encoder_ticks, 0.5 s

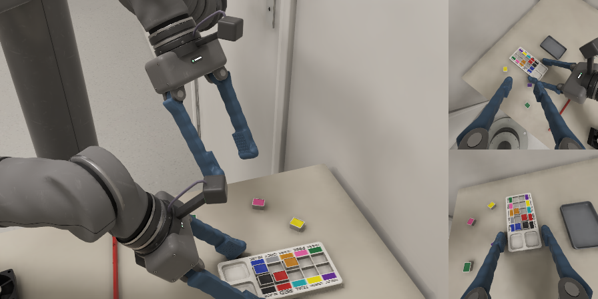R joints 35 43 -37 87 -128 67 -45, 647 -247 820, 46 47 -75, 72 -69 0, 84. L joints 50 -11 -56 86 151 121 8, 578 -164 935, 54 -13 -83, -21 -98 1, 51. Camera 854 -605 1350, -43 67 -61, 85 53 -2
2442,2539,1625,3039,587,2808,1534,84,2618,1925,1410,3026,3762,3427,2134,51

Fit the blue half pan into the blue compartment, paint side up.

2462,2590,1635,3107,597,2856,1563,94,2618,1925,1410,3026,3762,3427,2134,51
